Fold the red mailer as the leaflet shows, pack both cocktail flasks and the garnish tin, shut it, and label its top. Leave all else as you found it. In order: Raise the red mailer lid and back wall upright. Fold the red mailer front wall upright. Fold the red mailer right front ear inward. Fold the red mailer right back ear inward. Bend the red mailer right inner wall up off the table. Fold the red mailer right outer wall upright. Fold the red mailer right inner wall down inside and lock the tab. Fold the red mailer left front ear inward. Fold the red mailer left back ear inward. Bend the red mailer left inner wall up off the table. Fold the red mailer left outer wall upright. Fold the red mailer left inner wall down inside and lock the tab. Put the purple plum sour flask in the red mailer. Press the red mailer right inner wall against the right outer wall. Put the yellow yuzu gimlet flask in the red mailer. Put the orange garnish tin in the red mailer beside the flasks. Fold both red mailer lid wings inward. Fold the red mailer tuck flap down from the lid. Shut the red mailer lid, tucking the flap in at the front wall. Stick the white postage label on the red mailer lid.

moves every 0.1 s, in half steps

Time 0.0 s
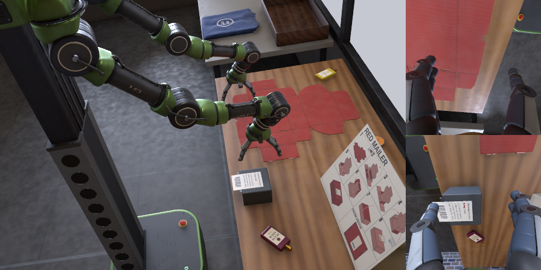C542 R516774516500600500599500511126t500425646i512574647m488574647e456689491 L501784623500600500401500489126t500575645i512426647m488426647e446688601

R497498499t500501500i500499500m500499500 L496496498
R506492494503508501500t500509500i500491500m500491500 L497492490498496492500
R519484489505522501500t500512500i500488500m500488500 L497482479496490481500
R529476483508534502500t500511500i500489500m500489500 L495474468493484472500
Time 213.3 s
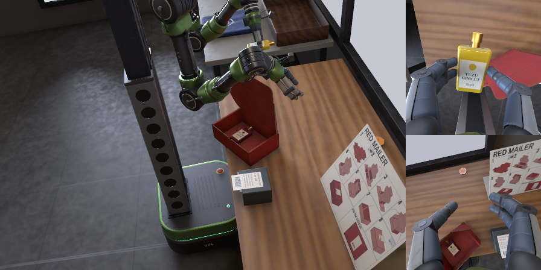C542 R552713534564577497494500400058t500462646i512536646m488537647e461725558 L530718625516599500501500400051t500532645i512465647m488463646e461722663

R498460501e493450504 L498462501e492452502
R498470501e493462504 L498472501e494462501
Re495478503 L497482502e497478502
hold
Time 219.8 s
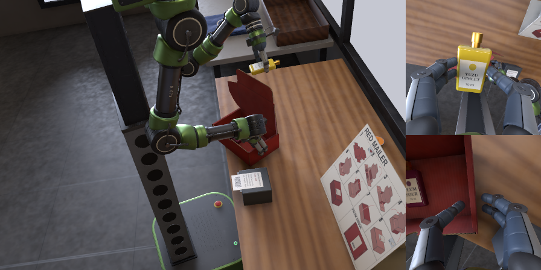C542 R516793542522596519560502420028t500477645i512522646m488522647e438711488 L529713575516599503517500402051t500532645i512465647m488463646e454715601

R498532501t500505500i500495500m500495500
Rt500504500i500495500m500495500
Rt500505500i500495500m500495500
Rt500505500i500495500m500495500
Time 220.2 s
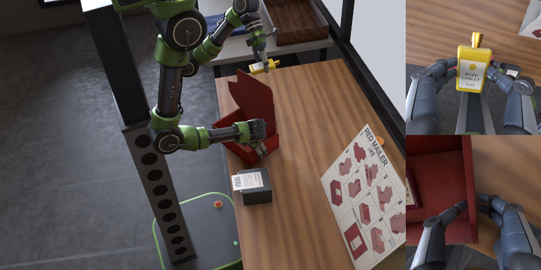C542 R516797542522596519560502420019t500481645i512517646m488517647e439712488 L529713575516599503517500402051t500532645i512465647m488463646e454715601

Rt500505500i500495500m500495500
Rt500505500i500495500m500495500
Rt500505500i500495500m500495500
Rt500501500i500499500m500499500
Rt500505498i500496498m500495498
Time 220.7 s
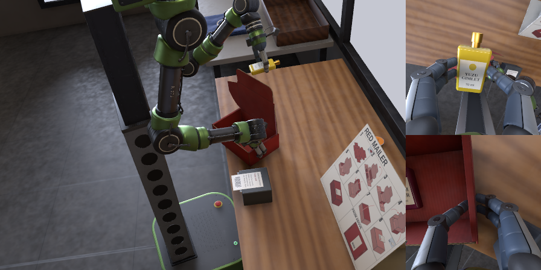C542 R516797542522596519560502420008t500487646i512512647m488512647e439712488 L529713575516599503517500402051t500532645i512465647m488463646e454715601

Rt500511495i500491496m500491496
R498500504500502500500t500515492i500488494m500488494
R500498507500506500500
R501498513500510500500t500514493i500488495m500488495
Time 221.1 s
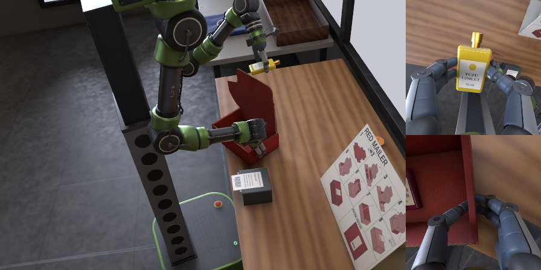C542 R516797542522596519559502419005t500489644i512510646m488510646e439712488 L529713575516599503517500402051t500532645i512465647m488463646e454715601

R503498517500514500500
R504498523500518500500t500514494
R505498527500522500500i500489496m500487495
R507498531500524500500
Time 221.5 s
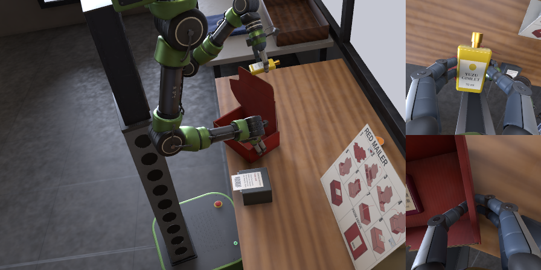C542 R517797546524596516550502413005t500489644i512509646m488511646e441712486 L529713575516599503517500402051t500532645i512465647m488463646e454715601

R505498532502524499500
R506498534502524499500
R505498536502524499500
R505498536500524500500
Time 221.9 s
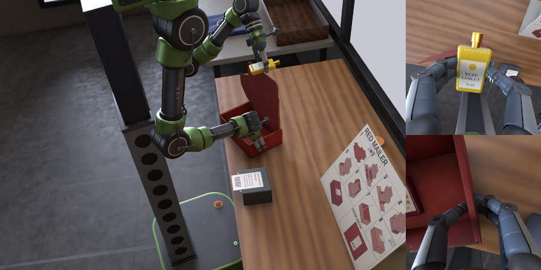C542 R518797552526596512537502407005t500489644i512509646m488511647e444713483 L529713575516599503517500402051t500532645i512465647m488463646e454715601

R505498536500526500500
R505498536500526500500
R504498539502524499500
R504498539502524499500
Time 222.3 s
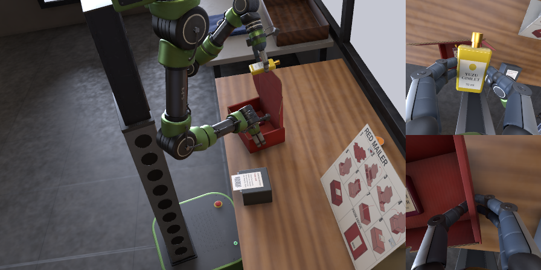C542 R520797559528596507522501402005t500489644i512509646m488511647e449714482 L529713575516599503517500402051t500532645i512465647m488463646e454715601

R503498537502522499500
R503498533500520500500
R504498530500516500500
R502498524500512500500
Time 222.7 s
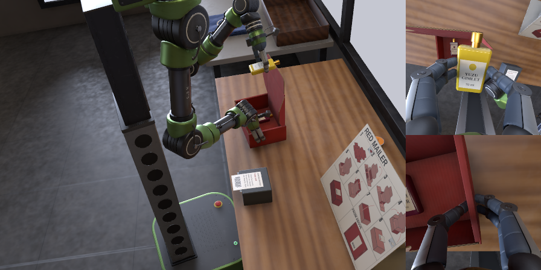C542 R521797565529596504509501400005t500489644i512509646m488511647e454715483 L529713575516599503517500402051t500532645i512465647m488463646e454715601

R501498518502510499500
R499498510
hold
hold
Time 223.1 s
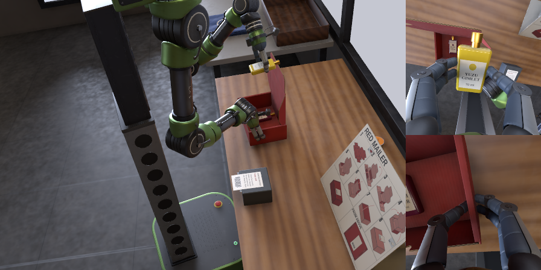C542 R521797567529596503505502400005t500489644i512509646m488511647e456715484 L529713575516599503517500402051t500532645i512465647m488463646e454715601

hold
hold
hold
R499498498
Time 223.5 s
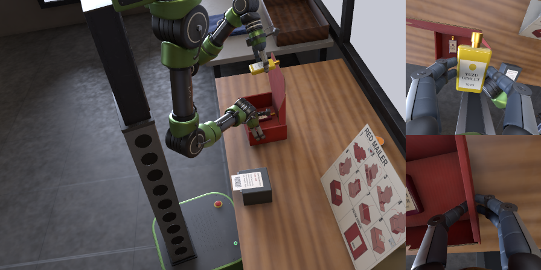C542 R521797567529596503505502400005t500489644i512509646m488511647e456715484 L529713575516599503517500402051t500532645i512465647m488463646e454715601

hold
R499498498
hold
hold
Rt500507497i500495498m500493497
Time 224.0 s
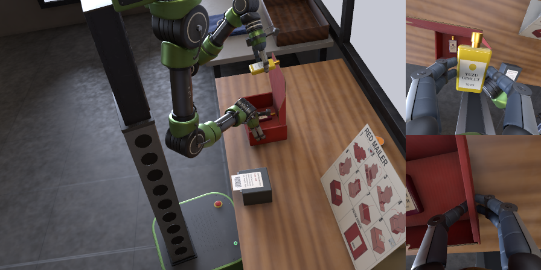C542 R521797567529596503505502400005t500489644i512509646m488511646e456715484 L529713575516599503517500402051t500532645i512465647m488463646e454715601

Rt500501500i500499500m500499500
Rt500499500i500501500m500502500
Rt500497500i500503500m500503500
Rt500496500i500504500m500504500
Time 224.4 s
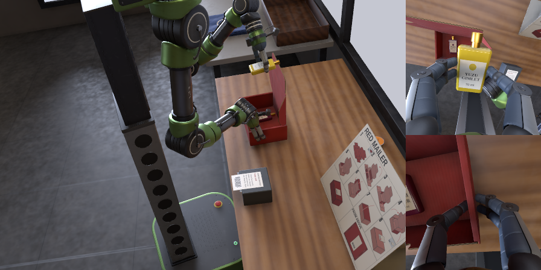C542 R521797567529596503505502400009t500487645i512511647m488513647e456715484 L529713575516599503517500402051t500532645i512465647m488463646e454715601

Rt500492500i500509500m500508500
Rt500484500i500517500m500515500
Rt500477500i500523500m500522500
Rt500475500i500526500m500525500
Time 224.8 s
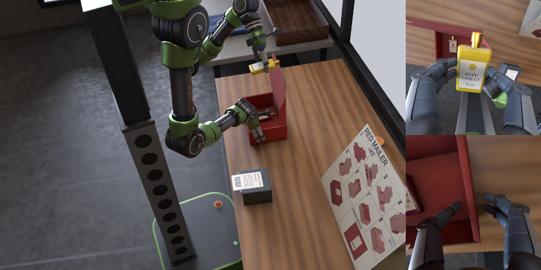C542 R521797567529596503505502400046t500467645i512530647m488530647e456715484 L529713575516599503517500402051t500532645i512465647m488463646e454715601

hold
hold
hold
hold
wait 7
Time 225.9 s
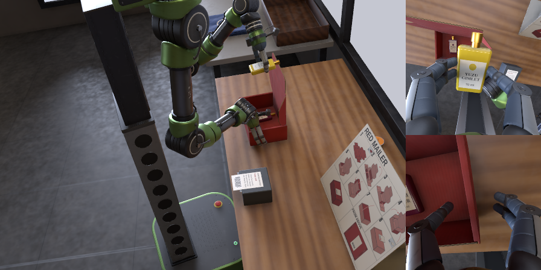C542 R521797567529596503505502400074t500454645i512545647m488545647e456715484 L529713575516599503517500402051t500532645i512465647m488463646e454715601

R496478500
R490442499
R491416484500502500500
R494410462500506500500
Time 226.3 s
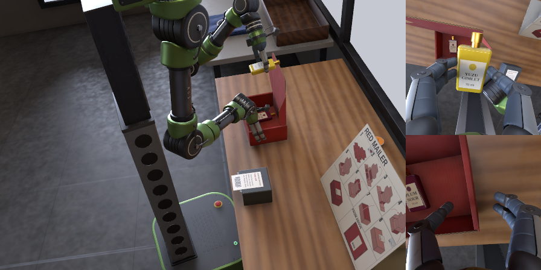C542 R520789567529596503505502400074t500454645i512545647m488545647e454714481 L529713575516599503517500402051t500532645i512465647m488463646e454715601

R502424429499512503500
R511444401499518503500
R518460380500522504500
R520466372500524504500
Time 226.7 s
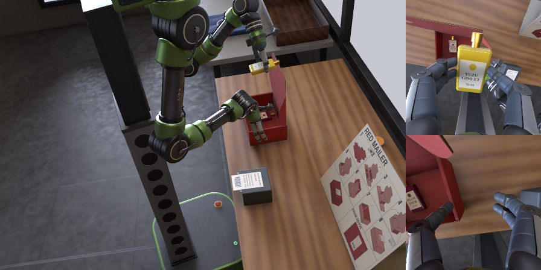C542 R522778551527596501495502400074t500454645i512545647m488545647e442710476 L529713575516599503517500402051t500532645i512465647m488463646e454715601

R531464380499524503500
R551460394499524503500
R577454422499524503500
R601450459499522503500
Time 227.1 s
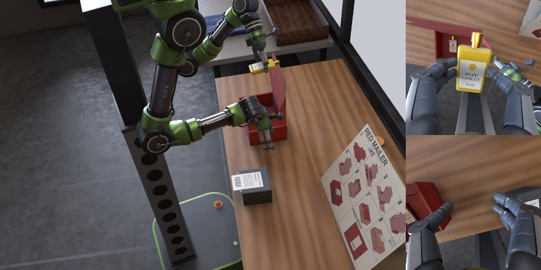C542 R530771531525597498480503402074t500454645i512545647m488545647e432709487 L529713575516599503517500402051t500532645i512465647m488463646e454715601

R618448489499520503500 L495516503
R626448505499520503500 L486548508
R625448512499518503500 L478576513
R622448514499518503500 L472590516501500497500
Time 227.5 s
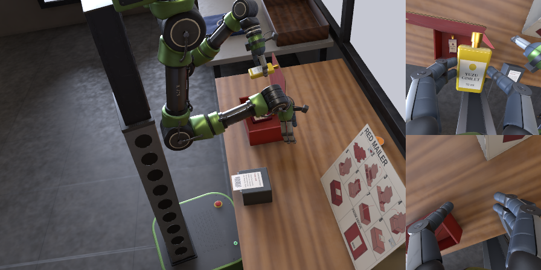C542 R552762530522597495468503405074t500454645i512545647m488545647e451716495 L528720576515599503517500402051t500532645i512465647m488464646e447716603

R620448515499518503500 L475596517
R621448517501518502500 L482600520
R622452519501518502500 L489602520
R623454521501516502500 L494602522499502498500
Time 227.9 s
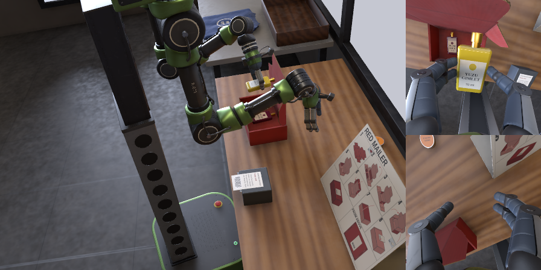C542 R574753533520598493458502409074t500454645i512545647m488545647e474717501 L524738580517599503517500402051t500532645i512465647m488464646e433717605

R624456522501516502500 L494602522
R623456523501516502500 L492602521501500497500
R621456524501516502500 L492602521501500497500
R619456525501516502500 L492602521501500497500
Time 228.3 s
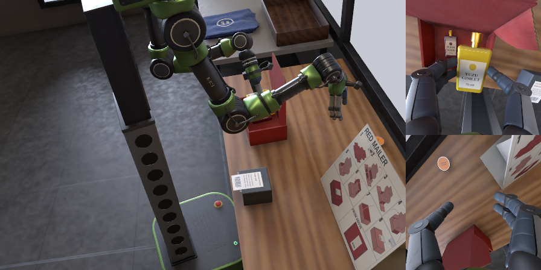C542 R597745537517598492449502414074t500454645i512545647m488545647e497712507 L524757584517598503517500401051t500532645i512465647m488464646e426717605

R621456524501518502500 L493602520
R621456524501518502500 L493602520501500497500
R623458523500516500500 L494582517
R621458524500516500500 L494548510
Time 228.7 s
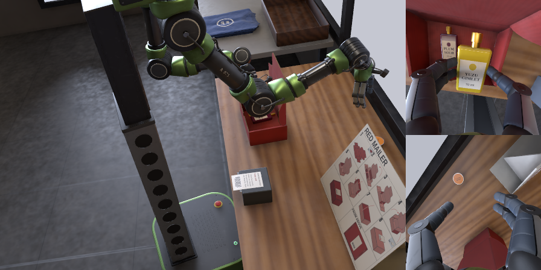C542 R620738542514599490440501420074t500454645i512545647m488545647e519701512 L523775587518598503517500401051t500532645i512465647m488464646e423717605

R621456524501516502500
R621456524501516502500
R597464520500514500500
R554478510
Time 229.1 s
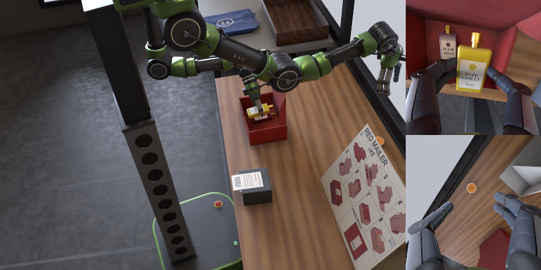C542 R641731546511599489432499427074t500454645i512545647m488545647e539682518 L523777588519598503517500401051t500532645i512465647m488464646e423717605

R516490504
hold
hold
hold
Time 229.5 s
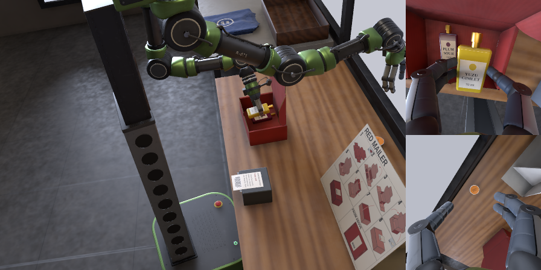C542 R644730547511599489431500427074t500454645i512545647m488545647e541680518 L523777588519598503517500401051t500532645i512465647m488464646e423717605

hold
hold
L502498499
hold
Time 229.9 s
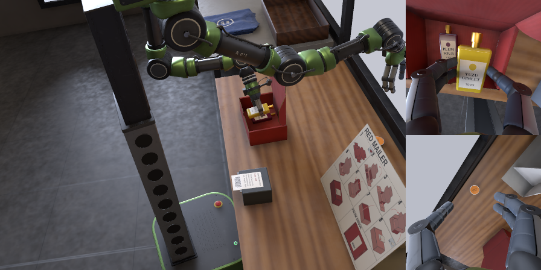C542 R644730547512599489431500427074t500454645i512545647m488545647e541680518 L523777588519598503517500401051t500532645i512465647m488464646e423717605

L499498498
hold
hold
L504528500
L512556500499500503500
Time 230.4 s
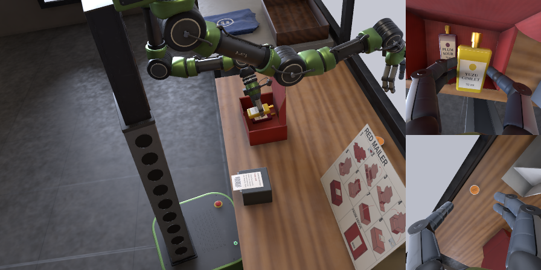C542 R644730547512599489431500427074t500454645i512545647m488545647e541680518 L523778588519598503517500401051t500532645i512465647m488464646e424717605

L514576501
L514578501499500505500
L512578500499500505500
L512574500499500505500
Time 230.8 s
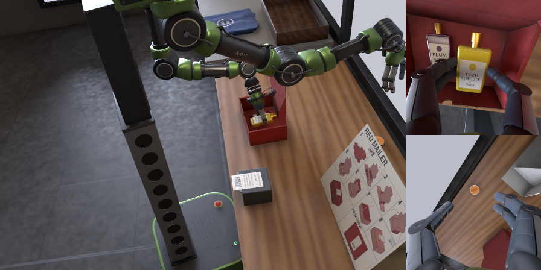C542 R644730547512599489431500427074t500454645i512545647m488545647e541680518 L526793588516599502517500401051t500532645i512465647m488464646e430717605

L505560501
L503542501
L503530501
L500524500
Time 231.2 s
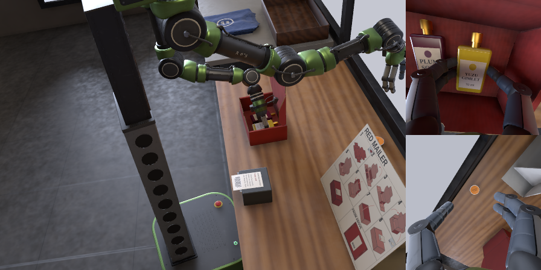C542 R644730547512599489431500427074t500454645i512545647m488545647e541680518 L528802588514599502517500401051t500532645i512465647m488464646e435717605

L500516500
hold
hold
hold
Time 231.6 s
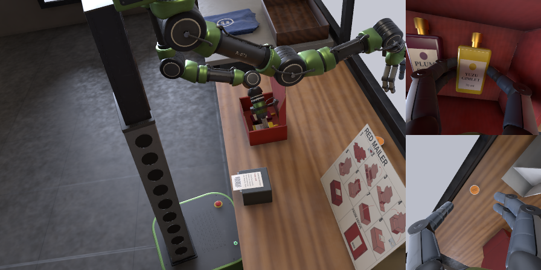C542 R644730547512599489431500427074t500454645i512545647m488545647e541680518 L528804588514599502517500401051t500532645i512465647m488464646e436717605

L497502499t500490498i500513497m500507498
L497504499t500497500i500505500m500503500
Lt500501500i500499500m500499500
Lt500502500i500497500m500498501
Lt500503500i500496500m500497501
L498496501t500504500i500496500m500496500
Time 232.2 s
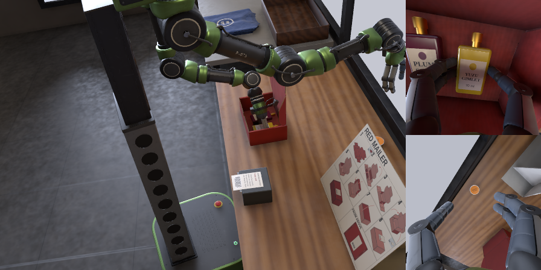C542 R644730547512599489431500427074t500454645i512545647m488545647e541680518 L528805588514599502516500401055t500535646i512463647m488462646e436717605

L498472501t500507500i500496500m500494500
L494442501m500493500
L486412504m500497500
L478394506m500502500
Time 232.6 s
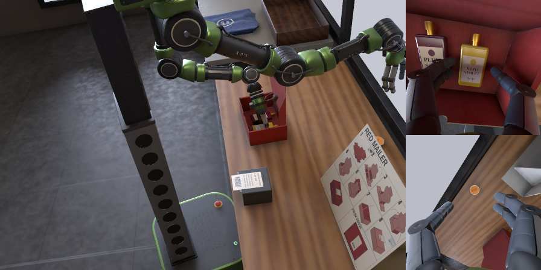C542 R644730547512599489431500427074t500454645i512545647m488545647e541680518 L527796588514599502517500401067t500541646i512459647m488456647e432717605

L473384513
L470386527500498500500
L467410559501492497500
L469438590504486495500
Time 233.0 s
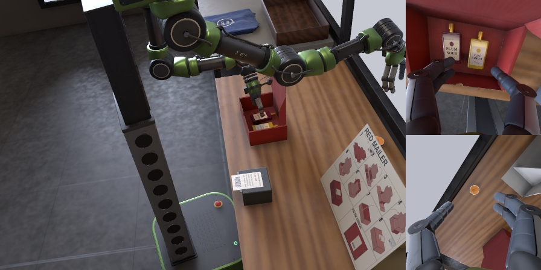C542 R644730547512599489431500427074t500454645i512545647m488545647e541680518 L522777593515599502518499402066t500542646i512459647m488458646e424717604

L469462613505484493500
L470472622505482493500
L469476625505482493500
L471476624507482491500
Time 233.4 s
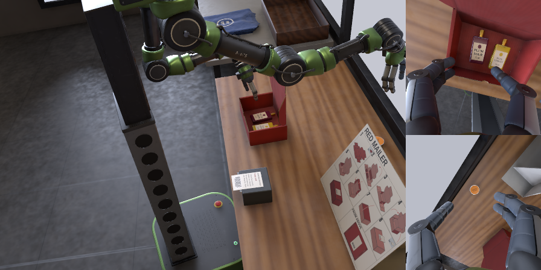C542 R644730547512599489431500427074t500454645i512545647m488545647e541680518 L517771614519598506528500404066t500542646i512459647m488458646e419716600

L471474624507482491500
L472470623507480491500
L476458618507480491500
L481442611506478490500
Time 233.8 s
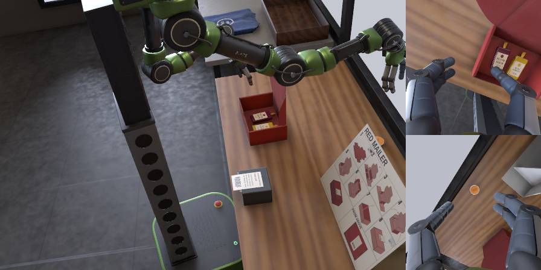C542 R644730547512599489431500427074t500454645i512545647m488545647e541680518 L512765636524596511539501408066t500542646i512459647m488458646e421716596

L490424598506478490500
L498408584507478491500
L504396570507480491500
L509390562507480491500
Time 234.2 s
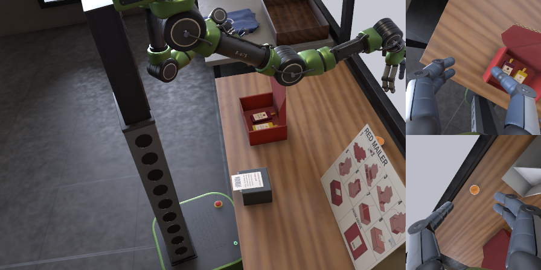C542 R644730547512599489431500427074t500454645i512545647m488545647e541680518 L512750652528594518551501414066t500542646i512459647m488458646e427717598

L508388558506480490500
L508388558506480490500
L508388558506480490500
L508394553506480490500
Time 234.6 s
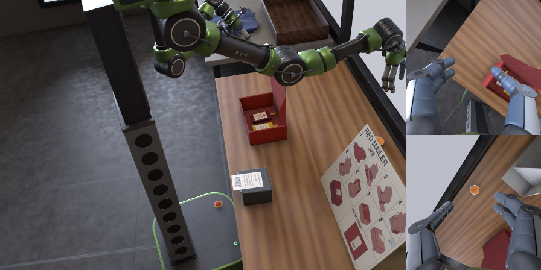C542 R644730547512599489431500427074t500454645i512545647m488545647e541680518 L514729663531592525562500421066t500542646i512459647m488458646e434717605

L504426535
hold
L499490503
hold
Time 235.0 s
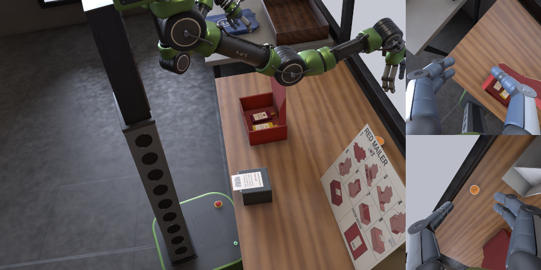C542 R644730547512599489431500427074t500454645i512545647m488545647e541680518 L515720668532591528566500425066t500542646i512459647m488458646e438717610

L497498499
L497500499
R497504499 L497504499
R497512499e505508501 L499514498e501514502
R497524499e505522501 L499524498e504528502
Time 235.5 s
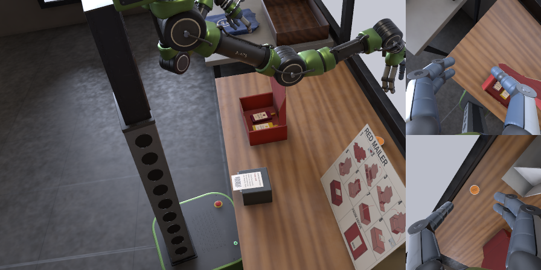C542 R644731547512599489431500427074t500454645i512545647m488545647e541680518 L515721668532591528566500425066t500542646i512459647m488458646e438717610

R497536499e505536501 L497536499e505542504
R499544498e504542500 L497546499e502548503
R499554498e504546500 L497556499e499550498
R497558499e504546500 L499560498e498550497
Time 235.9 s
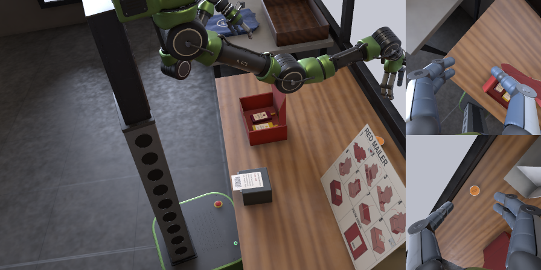C542 R644739547512599489431500427074t500454645i512545647m488545647e541688518 L515729668532591528566500425066t500542646i512459647m488458646e438726610

R497558499e503544501 L497558499e499550498
R496552498e503544501 L497552499e500550500
R496546498e504544500 L497546499e502548503
R497546499e504544500 L499546498e502548503
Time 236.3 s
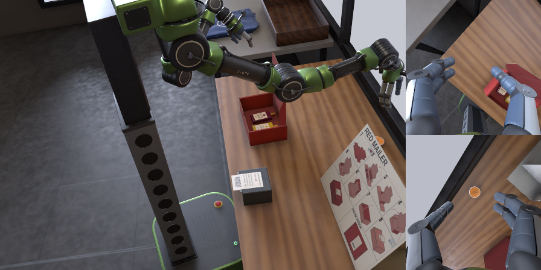C542 R644749547512599489431500427074t500454645i512545647m488545647e541697518 L515740668532591528566500425066t500542646i512459647m488458646e438734609

R497546499e504544500 L499544498e504548502
R497548499e504544500 L499548498e501548502
R497544499e504542500 L497546499e502548503
R497544499e504542500 L497546499e502548503
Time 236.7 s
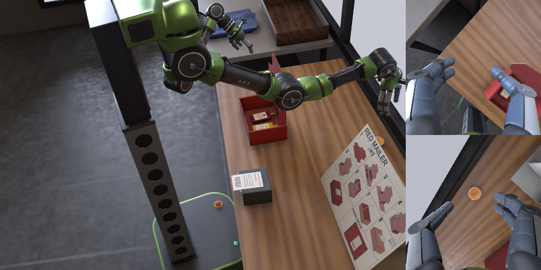C542 R644758547512599489431500427074t500454645i512545647m488545647e541706518 L515748667532591528566500425066t500542646i512459647m488458646e438743609

R497546499e504544500 L497546499e502548503
R497544499e504544500 L497546499e504548502
R497546499e504544500 L499546498e502548503
R497546499e504544500 L499548498e502548503
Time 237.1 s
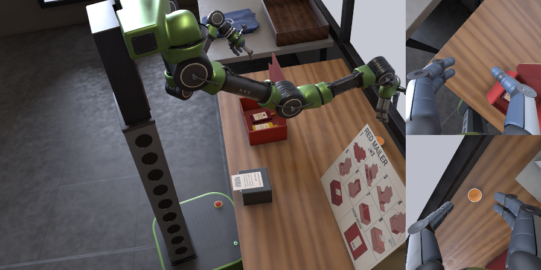C542 R644767547512599489431500427074t500454645i512545647m488545647e541714518 L515757667532591528566500425066t500542646i512459647m488458646e438752609

R497548499e504544500 L499548498e502548503
R497546499e504544500 L497546499e502548503
R497546499e504544500 L497546499e502548503
R497544499e504544500 L498546501e502548503
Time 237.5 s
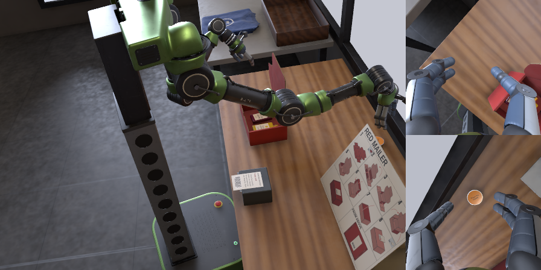C542 R644775547512599489431500427074t500454645i512545647m488545647e541723518 L515766667532591528566500425066t500542646i512459647m488458646e438761609

R497546499e504544500 L498546501e502548503
R499544498e504544500 L499546498e502548503
R498542497e504544500 L499542498e505550504
R498536497e504544500 L499536498e507550508
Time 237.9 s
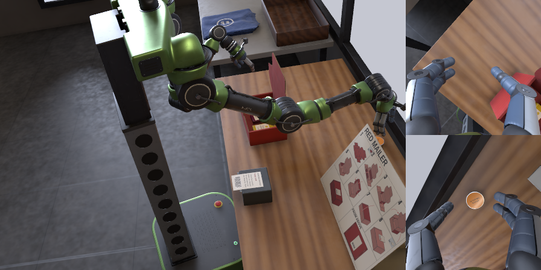C542 R644784547512599489431500427074t500454645i512545647m488545647e541732518 L515774667532591528566500425066t500542646i512459647m488458646e438770609

R497526499e503534501 L497526499e507538508
Re503518501 L497514499e505522504
hold
hold
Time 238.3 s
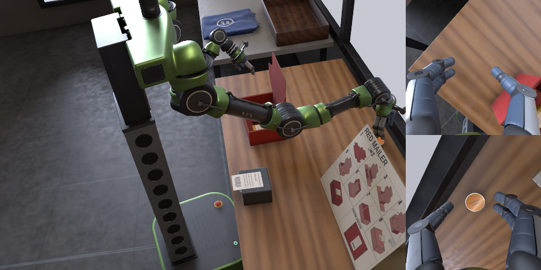C542 R644787547512599489431500427074t500454645i512545647m488545647e541737518 L515777668532591528566500425066t500542646i512459647m488458646e439775610

hold
hold
R488526507
R477550516
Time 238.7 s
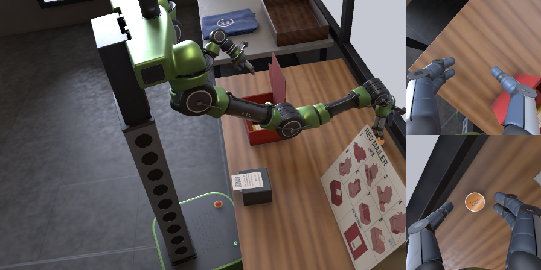C542 R643790548512599489431500427074t500454645i512545647m488545647e541737519 L515778668532591528566500425066t500542646i512459647m488458646e439774610

R472564519501500502500
R476560514
R483552507
R490546503
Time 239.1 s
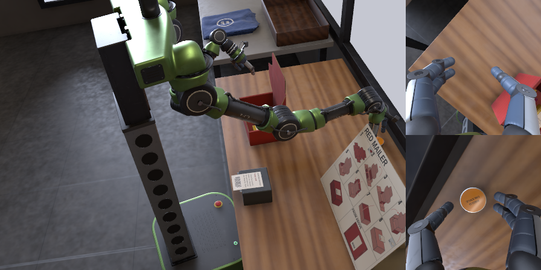C542 R639800550511599489431500427074t500454645i512545647m488545647e538741519 L515778668532591528566500425066t500542646i512459647m488458646e439774610

R496540500
R498534501
R497522499
R497510499
